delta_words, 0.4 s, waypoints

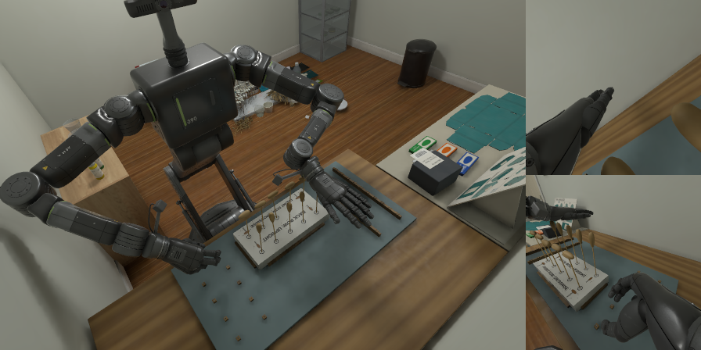R -235 777 449, 31 82 48, 84 0 -55, 41, tips 15 19 125, 24 74 126, 7 75 126, -10 40 66, -21 39 59. L 142 738 503, 30 87 -38, -51 49 71, 29, tips 56 -104 74, 27 -143 97, 4 -153 102, -18 -145 97, -40 -123 85. Base. Camera 878, -7 72 69, 100 10 0

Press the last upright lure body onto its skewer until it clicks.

R right 1 near 1 close 1t500500500i500499500m500500500r500500500l501500500 L up 15 near 1 tipnear 1 tipright 1 close 1t500500501i500500500m500501500r500500500l500501500 B500500500
